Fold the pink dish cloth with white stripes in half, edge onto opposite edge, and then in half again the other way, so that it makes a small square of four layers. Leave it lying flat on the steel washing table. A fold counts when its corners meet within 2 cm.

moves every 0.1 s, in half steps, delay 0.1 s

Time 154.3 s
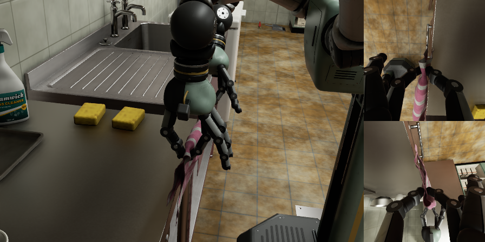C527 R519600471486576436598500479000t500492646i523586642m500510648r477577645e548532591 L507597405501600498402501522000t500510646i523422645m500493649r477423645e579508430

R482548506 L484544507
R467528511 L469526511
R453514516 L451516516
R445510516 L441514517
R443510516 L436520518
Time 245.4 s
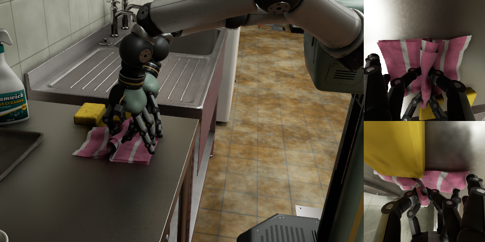C527 R471622482477572435597512479000t500485646i523584642m500503648r477584642e546564579 L468623464486599501403486521000t500513645i523411640m500495647r477422645e548524445

R540510495497500479500 L538510494496500483500
R543508493500500482500 L539506492497500487500
R543506493502500484500e505494489 L539504492496500489500
R538504494503500486500e502488490 L536502494496500489500
R529504500503500488500e502490490 L528502496498500491500
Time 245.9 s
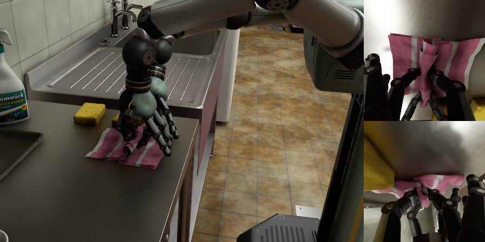C527 R481624479489575434598496479000t500485646i523584642m500503648r477584642e546564578 L477626462498600498402499522000t500513645i523411640m500495647r477422645e547523446

R518500502e506498491 L516500500
Re504500493 L506498501
hold
hold
R503498503501498504500t500506497i500501499 L500498502500500498500m500518491
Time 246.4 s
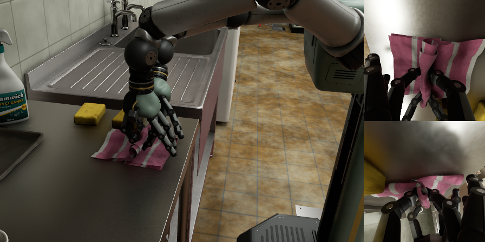C527 R483625479492576435598493479000t500485646i523584642m500503648r477584642e546562578 L480626461501600498402501522000t500513645i523411640m500495647r477422645e548523446

R503498503502496509500t500502498i500505497m500498497r500505497 L497498503498500498500t500495497i500496497m500509495r500494497
R501498504t500493499i500512492m500513499r500513492 L497498503498500498500t500507499i500491493m500491499r500483491
R499496504t500487500i500516489m500523500r500516489 L497496503t500515499m500480499r500482489
R500494502t500486500m500523500r500514490 L498494502t500517500i500492493m500477500r500485490
R502494502t500491500i500508493 L498494502t500512500i500492494m500483500r500490492
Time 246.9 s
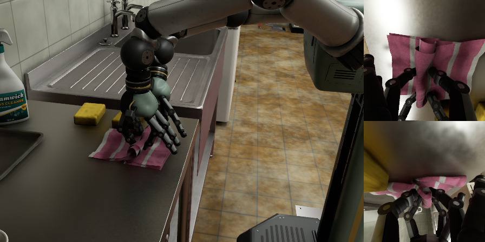C527 R482624479490576436598497481027t500476645i523599632m500520647r477599632e546562578 L478626461503600497402503521025t500523645i523403634m500480646r477405635e546523449

R501494504m500507500 Lm500493500r500492494
R499494506 L499496504t500502500
Ri500504496e501492494 L499496504
R502496502i500504496 L499496504
L502498502
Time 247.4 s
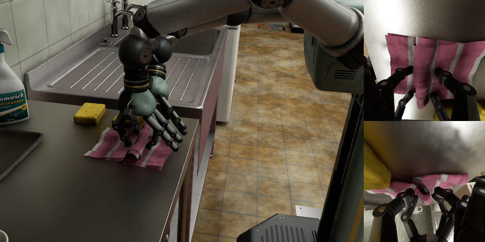C527 R481624480490576436598497481038t500472645i523599632m500527647r477603629e546561577 L477625462503600497402503521038t500529645i523398629m500473646r477398630e545523450

hold
R505498503
hold
hold
Ri500504496
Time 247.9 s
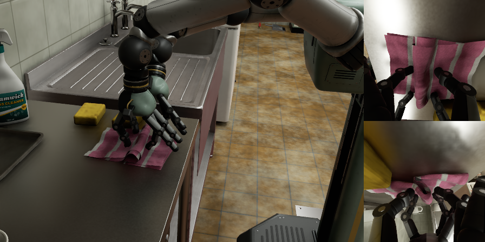C527 R481624480490576436598497481038t500471645i523599633m500527647r477603629e546560578 L477625462503600497402503521038t500529645i523398629m500473646r477399630e545523450

R503500503
R504508501499502504500 L502506500
R507518497501504506500 L502516500500500502500
R504524499i500504496 L503522503
R502524498 L503520503
R502516498 L504514501
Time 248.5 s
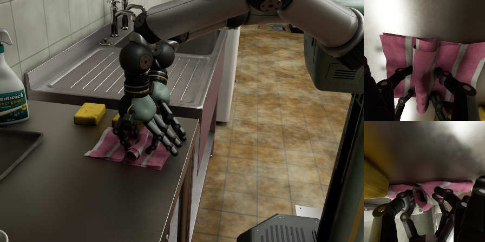C527 R481628479487576436598500479037t500472644i523599632m500527647r477603629e546563578 L477629462501600497402502522037t500528644i523398629m500473646r477399630e545524449

R505512497i500506495 L504512501t500501501
R504510499 L502510498
L502508498m500499501
Ri500503497
Rt500499501i500501499 L502508498500500498500t500502501
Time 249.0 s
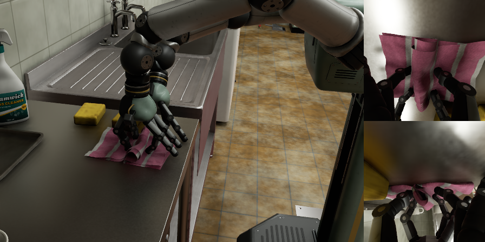C527 R481628479486575436598500479037t500472644i523603629m500527647r477603629e546563578 L477629462501600497402502522037t500528644i523398629m500473646r477399630e545525449

Lm500499501
hold
Ri500501499
hold
Rt500495502m500504500 L504508499t500506501m500495501
R506508501t500491501m500508499 Lt500511501m500490501
R508508502t500485501m500513499 L506506499t500516501m500485501
Rt500480500m500517499 Lt500521501m500481501
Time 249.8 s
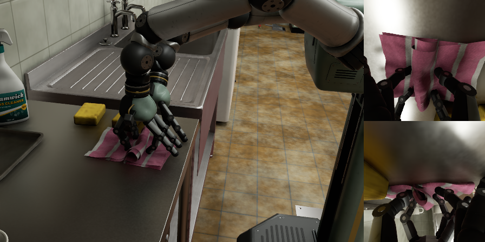C527 R482628479486575436598500479044t500470645i523602630m500531646r477603629e546563578 L477629462501600498402502522044t500532645i523398629m500470646r477399630e545525449

R505508503t500476499m500513500 L504506499t500523499m500479500
R505508503t500474499i500501499m500510501 L504506499t500523498m500478499
Rt500473498m500508501 L506506499t500522497m500478498
R505506503t500475496m500512500 L506504499t500520496m500480497
R508506502t500478495i500501498m500517500 L506502499t500518496m500482496
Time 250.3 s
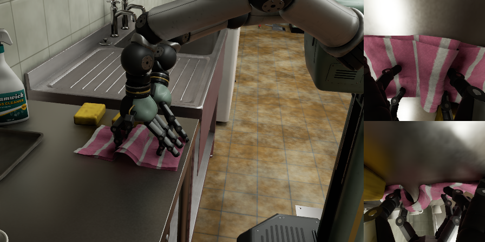C527 R482628479486575436598500479088t500440644i523602630m500546646r477603629e546563579 L478629462502600498402502522102t500561644i523398629m500441646r477399630e545524448

R508506500t500482495m500521499 L508502500t500516496m500485496
R510506500t500489498m500523498 Lt500515497m500496501
Rt500500503i500503497m500523497 L506500499m500502503
R508504500t500503504i500504496m500519495 L504502501t500506500m500502504
R508504500t500505505m500507499 L504502501t500499503m500501503
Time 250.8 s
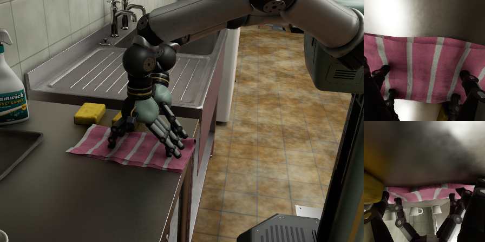C527 R483629478487576436598499479126t500421641i523600631m500577644r477603629e546563579 L479630461502600498402502522126t500582639i523398629m500427644r477399630e546524447

R508506500t500506504i500504495m500494502 L506504499t500493505
R508506500t500507504i500504495m500490504 L506506499500500500500t500491505m500503502
Ri500503496m500493503 Lt500490505m500504502
R508508500t500508503i500501499m500491504r500499501 L506508499t500490505
R508508500t500511503i500497502m500487504r500495504 L507508497t500490505m500505502
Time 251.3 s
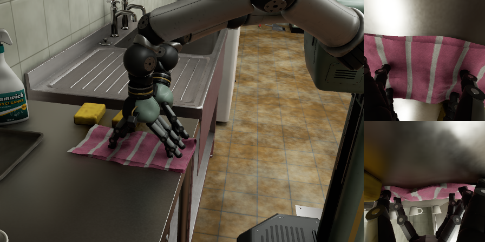C527 R484628478486576436598500479126t500424644i523601631m500574646r477603629e545563580 L479629461502600498402502522126t500579643i523398629m500426646r477399630e546524447

R508508500t500511503i500494505m500486504r500492506 L509508498t500492504m500504502
Ri500492506 L509508498t500492503i500501501m500508503r500500499
R506510499t500505501i500492506m500495501r500494505 Lt500489504i500506505m500513504r500502502
R506510499t500503501i500494505m500500499r500493504 L506508499t500486504m500519504r500505504
R504510499t500502500i500496503m500503499r500493504 L506508499i500506505m500518504r500506505
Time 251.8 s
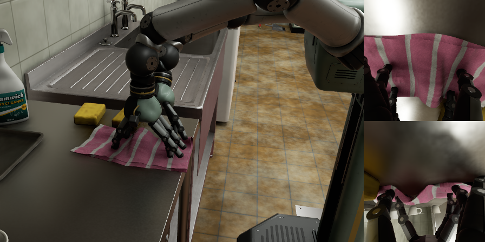C527 R485628478487576436598499480114t500431646i523596635m500562650r477595635e545563580 L480629461501600498402502522126t500574645i523399631m500429648r477401632e547524446

R504508499i500499501r500498502 L507510497i500506505m500514503r500507505
R506508499i500500499m500503499 L507510497t500494501i500506505m500507501r500507505
Rt500501500i500502499m500502499r500503498 L509508498t500497500i500507505m500502500
R506508499i500503498m500502499r500506495 Lt500499500i500503502m500499500r500504502
R508508500i500503497m500502499r500507494 L507506497t500499499i500499499m500498499r500501500
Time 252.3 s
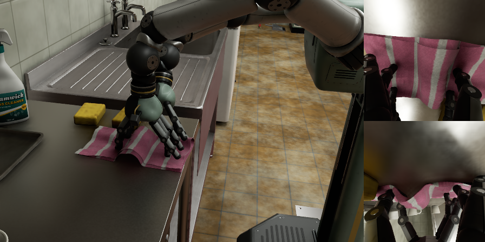C527 R485628478487576436598499479117t500431646i523596635m500566648r477591639e545563581 L481628461502600498402502522112t500568647i523409639m500438649r477410639e547523446

R508508500t500501500i500502498r500509493 L509506498m500498499r500499499
R508506500i500502498 L509504498m500498499
Rr500507495 Li500498498m500499499r500496497
R508506500500500500500i500503497 L508504500i500498498m500499499r500495496
R511506498 L508506500498500498500i500497497r500494496
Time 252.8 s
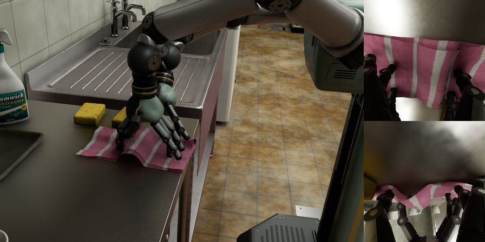C527 R486628478487576436598499479119t500430645i523597634m500567648r477597634e545563582 L482629461502600498402502522116t500569645i523407637m500436648r477410639e548523445

Ri500504497 Li500496497r500495496
Li500496497r500496497
Li500496498r500497498
Lr500497498
Li500498499
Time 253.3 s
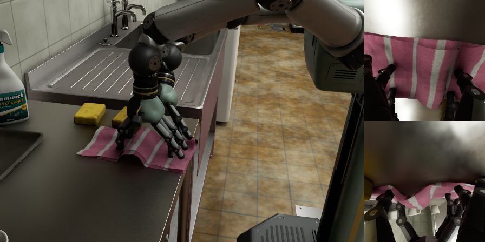C527 R487628478487576436598499479119t500430645i523600632m500567648r477600631e545564582 L482629461501600497402502522117t500570645i523402633m500435647r477402633e548523445

R503502503 L504500499
R503494503 L506494499i500499499
R504488501 L504490501i500499499r500499499
Rt500501500 L504490501t500501500i500497497m500497499r500496497
Rt500496500i500503497m500504499r500503498 Lt500505500m500494500
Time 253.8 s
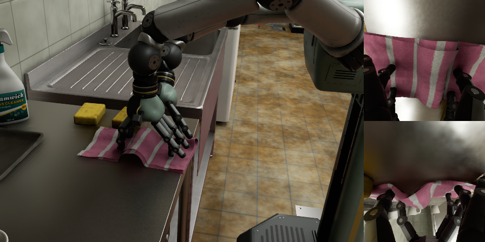C527 R487627477487576436598499479118t500431645i523600632m500567647r477600631e545563582 L482628460503600497402503522116t500568645i523401633m500435647r477400631e548522445

Rt500495500m500505499 Lm500493500
Rm500504499 Lt500504500m500496500
Rt500499500m500501500 Lt500501500
R503492503t500506500m500496500 L502494502t500494500m500504500
R501484504t500510500m500492500 L500486502t500490500m500508500
